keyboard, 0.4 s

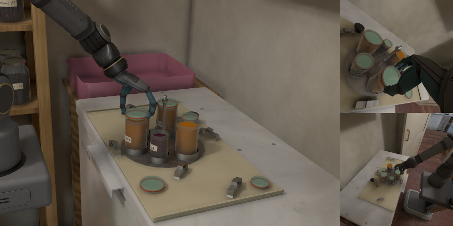R -64 439 1043, 0 100 0, 99 0 -14, 53, tips 13 6 104, 18 72 105, 3 71 105. Base. Camera 562, 2 39 92, 100 -5 0

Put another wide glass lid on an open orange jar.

> f4 s1 x3 thumb -1 -19 2 index 1 13 1 middle 0 8 1
